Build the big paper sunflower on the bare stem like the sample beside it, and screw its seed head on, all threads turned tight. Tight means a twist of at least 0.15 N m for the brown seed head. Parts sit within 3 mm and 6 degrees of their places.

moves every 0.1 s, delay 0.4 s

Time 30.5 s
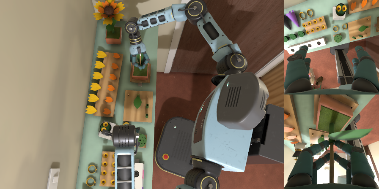C573 R504785376517576438596502528011t519487631i519514631m481506628r481494628e565712403 L489734269500600500535500594112t519566631i519434631m481434631r481566631e497701196

R501499499
hold
hold
hold
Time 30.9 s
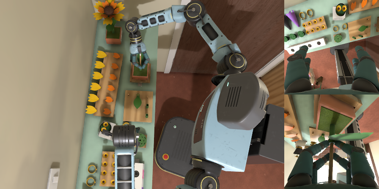C573 R504786376516573434596504528011t519487631i519514631m481506628r481494628e565714403 L489734269500600500535500594112t519566631i519434631m481434631r481566631e497701196

hold
R501499499500499500500i500487494
R501499499500497500500
hold
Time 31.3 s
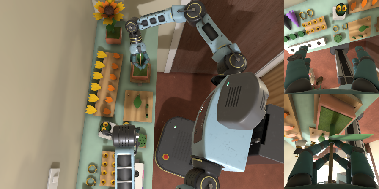C573 R504786376516573434596504528011t519487631i519514631m481506628r481494628e565714403 L489734269500600500535500594112t519566631i519434631m481434631r481566631e497701196

hold
hold
Rt500506498i500490497m500497499r500504499
Rt500502499i500497499m500499499r500501499
Rt500499500i500501500m500501500r500499500
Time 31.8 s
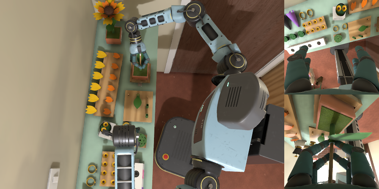C573 R504786376518573434595504530011t519487631i519514631m481506628r481494628e564714403 L489734269500600500535500594112t519566631i519434631m481434631r481566631e497701196

Rt500497500i500503500m500503500r500497500
Rt500495500i500505500m500505500r500495500
Rt500491500i500508500m500511502r500489502
Rt500493500i500505500m500511502r500488502
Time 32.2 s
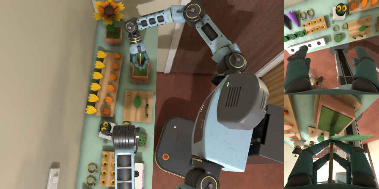C573 R504786376518573434595504531012t519487631i519515631m481507628r481493628e564714403 L490734269500600500535500594112t519566631i519434631m481434631r481566631e497701196

Rm500509502r500490502
Rm500506501
Rm500504501r500496501
R501498500r500498501
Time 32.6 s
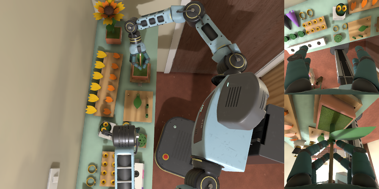C573 R504786376518573434595504531025t519480631i519521631m481514629r481486629e564714403 L489734269500600500535500594112t519566631i519434631m481434631r481566631e497701196

R499493505
R497485512
R494474522
R493464529
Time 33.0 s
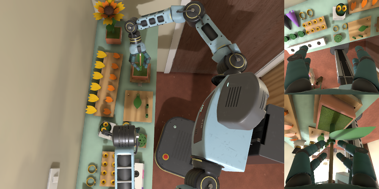C573 R504786376518573434595504531029t519477631i519522631m481521630r481479631e564714403 L489734269500600500535500594112t519566631i519434631m481434631r481566631e497701196

R492452532
R494443528
R498437517501498499500
R503435504501495499500e499475496
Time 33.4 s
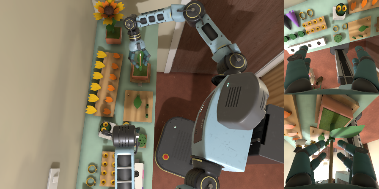C573 R503780381518573434595504531029t519477631i519522631m481522631r481478631e564713403 L489734269500600500535500594112t519566631i519434631m481434631r481566631e497701196

R508439488501491499500e501474497
R511446475501488499500e503473496
R514459463501486499500
R516473454501485499500
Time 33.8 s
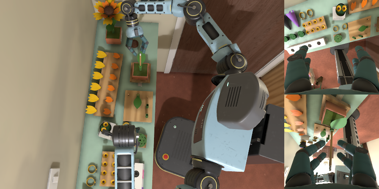C573 R501762389518573435595504531029t519477631i519522631m481522631r481478631e563706402 L489734269500600500535500594112t519566631i519434631m481434631r481566631e497701196

R517490445501484499500
R517506438501484499500
R517524435500484499500
R515539435500484499500
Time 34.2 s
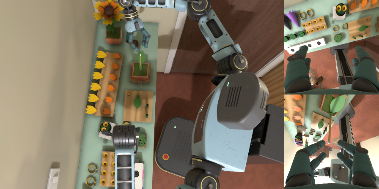C573 R504745381527574439590503543029t519477631i519522631m481522631r481478631e565698401 L490735269500600500535500594112t519566631i519434631m481434631r481566631e497701196

R513551438500485500500e476513489
R511559442500486500500e471516485
R509565447500487500500e468519481
R508568451500487500500
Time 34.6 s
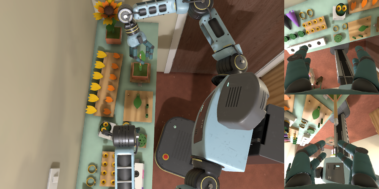C573 R509748362538575446581501559029t519477631i519522631m481522631r481478631e563698400 L490734269500600500535500594112t519566631i519434631m481434631r481566631e497701196

R507568455501487501500
R506566459501488501500
R505558464501490501500
R504549469500493501500
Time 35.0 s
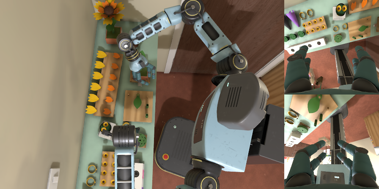C573 R512767343548575453570500572029t519477631i519522631m481522631r481478631e553704395 L489735269500600500535500594112t519566631i519434631m481434631r481566631e497701196

R504535476500496502500
R504524482500498502500
R503513489500499501500
R502506494
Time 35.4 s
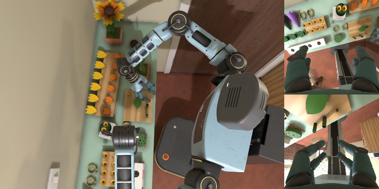C573 R514787331554575461559499581029t519477631i519522631m481522631r481478631e543714386 L489735269500600500535500594112t519566631i519434631m481434631r481566631e497701196

hold
hold
hold
hold
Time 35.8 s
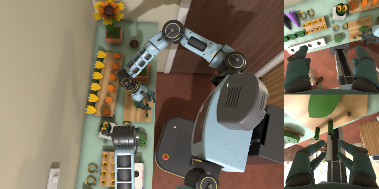C573 R514795325554575463557500582029t519477631i519522631m481522631r481478631e540717383 L489734269500600500535500594112t519566631i519434631m481434631r481566631e497701196

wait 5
R501500501
hold
hold
R501508501t500502500i500496499m500497500r500504499
R500515502500499501500t500505499i500491498m500492498r500509498
R500521502t500500501i500500501m500500501r500499500
R500521501t500499501i500503501m500502501r500497501
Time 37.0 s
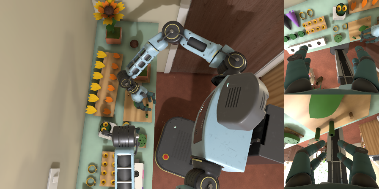C573 R514796325554575463557500582029t519477631i519522631m481522631r481478631e540717383 L489735269500600500535500594112t519566631i519434631m481434631r481566631e497701196

R501515500m500504501
R501509500t500499500
Ri500501500r500499500
hold
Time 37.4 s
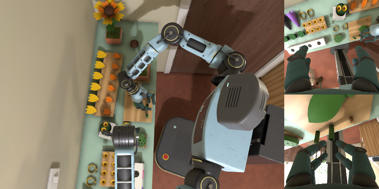C573 R514800325554576463556500583023t519479631i519519631m481519630r481481630e540721381 L489735269500600500535500594112t519566631i519434631m481434631r481566631e497701196

hold
hold
hold
hold
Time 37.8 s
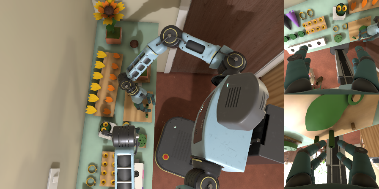C573 R514804325554576463556500583028t519478631i519522631m481522631r481478631e540722381 L489735269500600500535500594112t519566631i519434631m481434631r481566631e497701196

hold
Rt500511500i500495500m500490500r500511500
hold
Rt500506500i500495500m500495500r500505500
Rt500503500i500495500m500496500r500504500
Ri500495500
Rt500502499i500498499r500502499
Rt500505498i500494498m500494498r500506498
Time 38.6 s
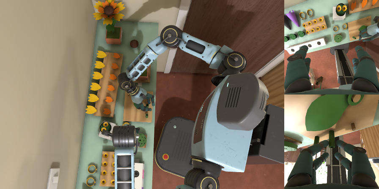C573 R514804325554576463556500583014t519487631i519518631m481514631r481486631e540722381 L489735269500600500535500594112t519566631i519434631m481434631r481566631e497701196

Rt500508496i500489495m500490495r500510495
R501495500m500490496r500510496
R501487500i500489496m500493497e500489501
R501476501t500507497i500488495m500494497r500506497
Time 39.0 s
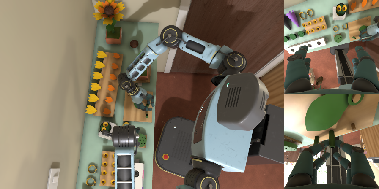C573 R514804325554576463556500583011t519488631i519515631m481511631r481489631e540722381 L489735269500600500535500594112t519566631i519434631m481434631r481566631e497701196

R501465503500502500500
R500454509500507500500
R497443518500514500500
R495435529500519499500
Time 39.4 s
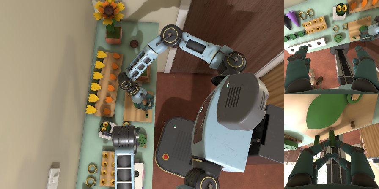C573 R514800325554576463556500583009t519489630i519515631m481506629r481494629e540719381 L489734269500600500535500594112t519566631i519434631m481434631r481566631e497701196

R494431539499522499500
R493431546499523499500e540470531
R492433551499523499500
R491436554500522499500
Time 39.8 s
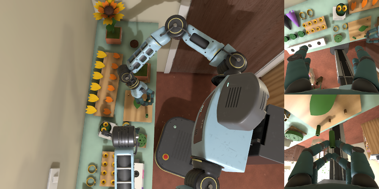C573 R513784330548576457566500575009t519489630i519514631m481506628r481494628e546710389 L489735269500600500535500594112t519566631i519434631m481434631r481566631e497701196

R490438557500521499500
R490442558500521499500
R490447558500521499500
R491455554500520499500
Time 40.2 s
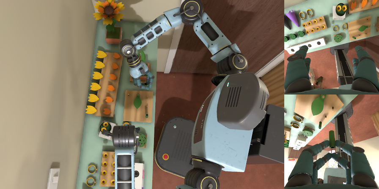C573 R510761345536576446583501555009t519489630i519514631m481506628r481494628e560701399 L490734269500600500535500594112t519566631i519434631m481434631r481566631e497701196

R492464548500518500500e515492504
R494475539500515500500
R496487529500511500500
R498497518500507499500
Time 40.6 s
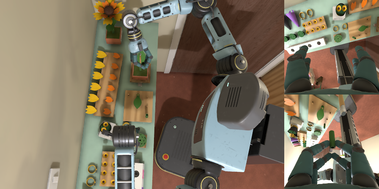C573 R506743364522576439594500534009t519489630i519514631m481506628r481494628e570697403 L490734269500600500535500594112t519566631i519434631m481434631r481566631e497701196

R500505509
R500508503
R501506500
R501503499
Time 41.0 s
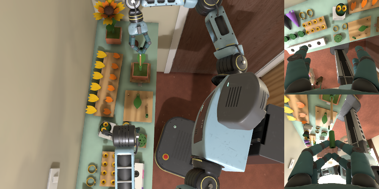C573 R504737375513575436598500520009t519489630i519514631m481506628r481494628e574696404 L490734269500600500535500594112t519566631i519434631m481434631r481566631e497701196

hold
hold
hold
hold
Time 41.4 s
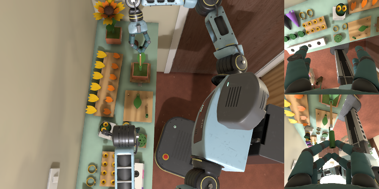C573 R504740376513575436598500519009t519489630i519514631m481506628r481494628e574697404 L489734269500600500535500594112t519566631i519434631m481434631r481566631e497701196

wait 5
R501499498
hold
hold
hold
hold
R500502499501500499500
R499503498501500497500
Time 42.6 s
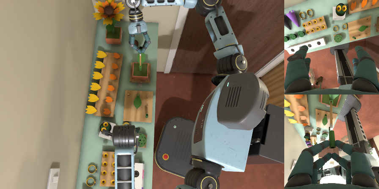C573 R504740376513575436598500519009t519489630i519514631m481506628r481494628e574697404 L489734269500600500535500594112t519566631i519434631m481434631r481566631e497701196

R499504498501500496500
R499504498501500496500t500506498i500487495
R500505498
R501505499
R501505499
R501505500
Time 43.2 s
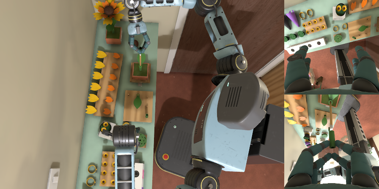C573 R503741376515576436598496519009t519489630i519514631m481506628r481494628e571697404 L489734269500600500535500594112t519566631i519434631m481434631r481566631e497701196

hold
R501502499
hold
hold
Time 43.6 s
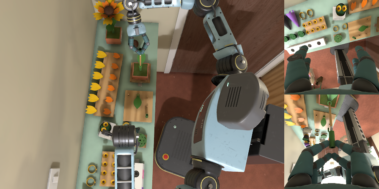C573 R503742375516576437598495519009t519489631i519514631m481506628r481494628e571697404 L490734269500600500535500594112t519566631i519434631m481434631r481566631e497701196

hold
R501497500
R501492500
R501490500
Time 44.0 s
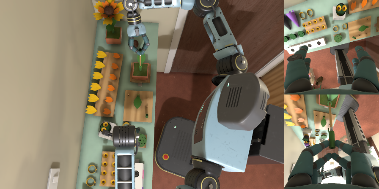C573 R503743375516576437598495519009t518489631i519514630m481506628r481494628e571697404 L490734269500600500535500594112t519566631i519434631m481434631r481566631e497701196

R501491500
R502494499
hold
hold
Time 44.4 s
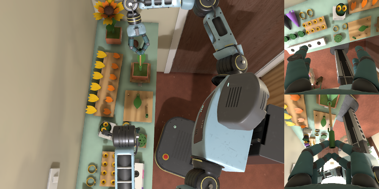C573 R503742375516576437598495519009t519489631i519514630m481506628r481494628e571697403 L489735269500600500535500594112t519566631i519434631m481434631r481566631e497701196

hold
hold
hold
hold
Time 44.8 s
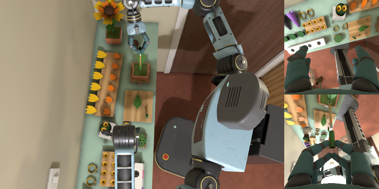C573 R503740375516576437598495519009t519489631i519514630m481506628r481494628e571696403 L489734269500600500535500594112t519566631i519434631m481434631r481566631e497701196

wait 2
R501502500500500502500
R502504501500500503500
R502506501
R502506500
R501506499
R501506499
hold
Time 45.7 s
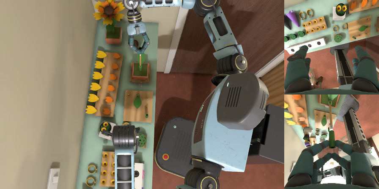C573 R503741376514576437598497519009t519489631i519514630m481506628r481494628e572697404 L489734269500600500535500594112t519566631i519434631m481434631r481566631e497701196

hold
hold
hold
R501507499
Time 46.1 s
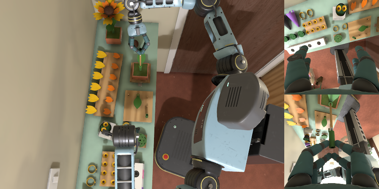C573 R503743376514576437598497519009t519489631i519514630m481506628r481494628e572698404 L489734269500600500535500594112t519566631i519434631m481434631r481566631e497701196

R501516499
R501529499e496507500
R501540500
R501549500
R501555500
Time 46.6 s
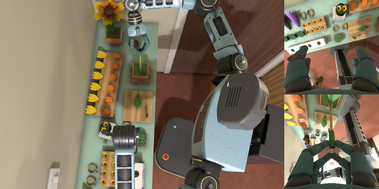C573 R503746376514576437598497519009t519489631i519514630m481506628r481494628e572698404 L490734269500600500535500594112t519566631i519434631m481434631r481566631e497701196

R501553499
R501547499
R501537499
R501528499
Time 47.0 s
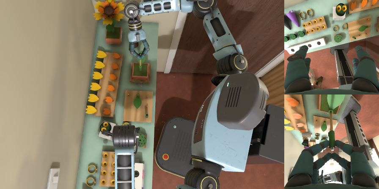C573 R503760376515576436598497519009t519489631i519514630m481506628r481494628e570703405 L489734269500600500535500594112t519566631i519434631m481434631r481566631e497701196

R501518499
hold
R501503500
hold
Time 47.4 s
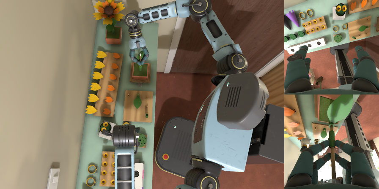C573 R503774376515576436598497519009t519489631i519514630m481506628r481494628e568708404 L489734269500600500535500594112t519566631i519434631m481434631r481566631e497701196

hold
hold
hold
hold
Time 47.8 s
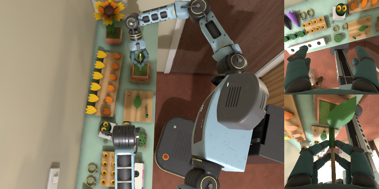C573 R503777376514576437598497519009t519489631i519514630m481506628r481494628e568709404 L490734269500600500535500594112t519566631i519434631m481434631r481566631e497701196

hold
Rt500504499i500494498m500497499r500503499 Lt500488500i500512500m500512500r500488500
Rt500501500i500501500m500499500r500499500
Rt500498500i500502500m500502500r500498500 Lt500489500i500511500m500511500r500489500
Rt500496500i500504500m500504500r500496500 Lt500489499i500510499m500510499r500490499
Rt500490500i500508500m500511501r500490501 Lt500489500i500511500m500511500r500489500
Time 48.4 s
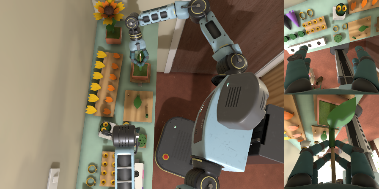C573 R503777376514576437598497519009t519489631i519514630m481506628r481494628e568709404 L489734269500600500535500594112t519566631i519434631m481434631r481566631e497701196

Rt500491500m500512502r500489502 Lt500489500i500511500m500511500r500489500
Rt500494500i500503500m500510502r500490502 Lt500488500i500512500m500512500r500488500
Rm500506501r500493501 Lt500488500i500511500m500511500r500489500
Rm500504501 Lt500488500i500511500m500511500r500489500
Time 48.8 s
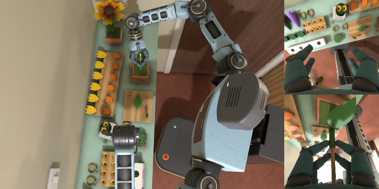C573 R503777376514576437598497519015t519486631i519517631m481509629r481491629e568709404 L489734269500600500535500594084t519549631i519449631m481449631r481551631e497701196

Lt500488500i500512500m500512500r500488500
Lt500490500i500512500m500512500r500488500
Rm500501500 Lt500495500i500511500m500511500r500489500
Lt500497500i500506500m500506500r500494500
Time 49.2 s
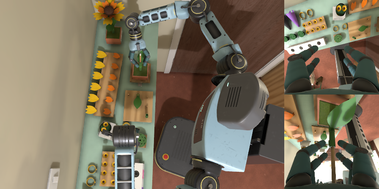C573 R503777376514576437598497519028t519478631i519522631m481520631r481480631e568709404 L489734269500600500535500594056t519535631i519462631m481462631r481538631e497701196

Lt500497499i500504499m500504499r500496499
R501496502 L502503503500499500500t500491497i500512496m500512496r500488496
R499489508 L502509510500498499500t500499500i500501500m500501500r500499500
R497478517e496493498 L503518520499493496500t500502501
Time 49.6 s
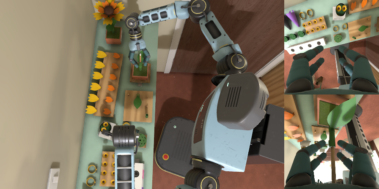C573 R503777376514576437598497519028t519478631i519522631m481522631r481478631e568709404 L489734269500600500535500594033t519524631i519475631m481475631r481525631e497701196

R495467526e493488496 L504527531498486493500
R495457529 L505535541498478488500
R497449527 L506543549499471485500
R503441517 L506548554501466482500
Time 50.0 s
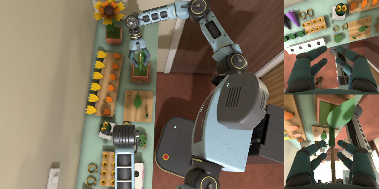C573 R503775377514576437598497519028t519478631i519522631m481522631r481478631e568709404 L490736271501600500533500594022t519519630i519481630m481481630r481519630e495701198

R511435504 L507551557502464481500
R520430490 L508552557504463481500e489528536
R527429477 L508553558506464482500e492529531
R531430467e530478504 L508553558508464484500
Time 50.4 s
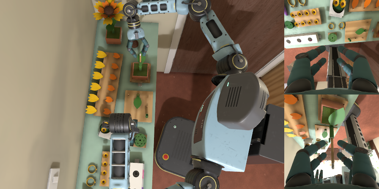C573 R501761387514576437598497518028t519478631i519522631m481522631r481478631e568703404 L491748285515599499509500600029t519522631i519478631m481478631r481522631e489705211

R534432461e529482503 L508553557510465485500
R535434457e526481501 L507552557512464485500
R536436455e523484500 L508553556513464486500
R535438454e519485498 L508551555515463487500
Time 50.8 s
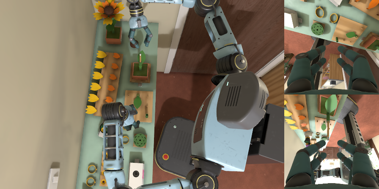C573 R507738384513576437598498518028t519478631i519522631m481522631r481478631e577696405 L494765304534593512468500595029t519522631i519478631m481478631r481522631e486715223

R535440456e515485497 L508549552516463489500
R532445460e511485495 L507544546516466491500
R528452466e507485495 L506538540515471493500
R522461473 L505530532512479495500
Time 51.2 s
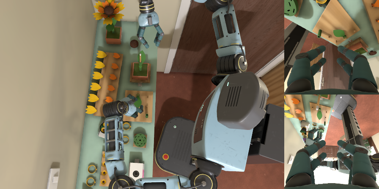C573 R518717370513577437598498518028t519478631i519522631m481522631r481478631e586690406 L497782324540584537434499575029t519522631i519478631m481478631r481523631e487727229

R516471480 L504522524508486498500
R510481488 L503514516504492499500
R506489493 L501508508
L501503503
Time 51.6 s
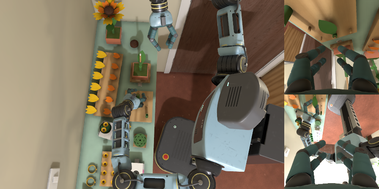C573 R528699358514577437598498518028t519478631i519522631m481522631r481478631e590686404 L500797340530572562411498546029t519522631i519478631m481478631r481523631e490738233

hold
hold
hold
hold
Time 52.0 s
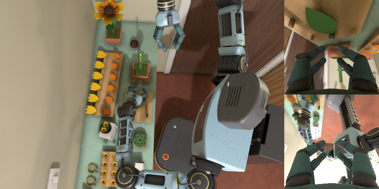C573 R531693354514576437598497519028t519478631i519522631m481522631r481478631e590684403 L500802346526568568407497538029t519522631i519478631m481478631r481523631e491740236

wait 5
R500499497 L500499498
hold
hold
R501500498
hold
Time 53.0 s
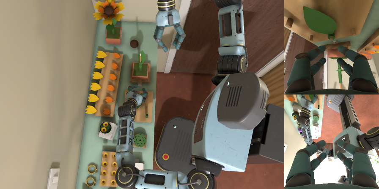C573 R531693354514576437598497519028t519478631i519522631m481522631r481478631e590684403 L500802346525568568407497537029t519522631i519478631m481478631r481523631e491740235

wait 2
L501507498
L501514497501501501500
L501520497
L501520498
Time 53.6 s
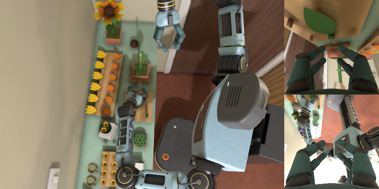C573 R531693354514576437598497519028t519478631i519522631m481522631r481478631e590684403 L500802346525568568407497537029t519522631i519478631m481478631r481523631e491740235

L501515498
L501508499
L501503499
hold
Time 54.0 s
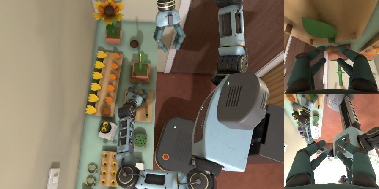C573 R531693354514576437598497519028t519478631i519522631m481522631r481478631e590684403 L500806345526568569408496538029t519522631i519478631m481478631r481523631e493743236

hold
hold
hold
hold
